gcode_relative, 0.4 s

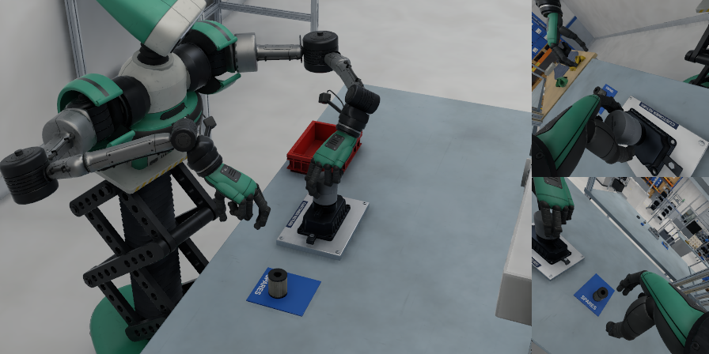R 518 -239 196, -1 0 -100, 92 39 -1, 60, tips 15 9 124, 24 84 125, 6 84 125, -10 40 66, -21 39 60. L 530 65 118, 1 1 -100, 16 99 1, 64, tips 15 -8 124, 24 -86 125, 6 -86 125, -10 -40 66, -21 -40 59. Base. Camera 1356 -1236 1151, -51 66 -55, 80 60 -2

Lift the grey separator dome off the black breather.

T1 G91 G1 X0.0 Y0.0 Z0.0 A0.0 B0.0 C0.0 S59.4
T2 G91 G1 X-0.4 Y0.4 Z0.8 A-0.5 B0.2 C-21.0 S63.6
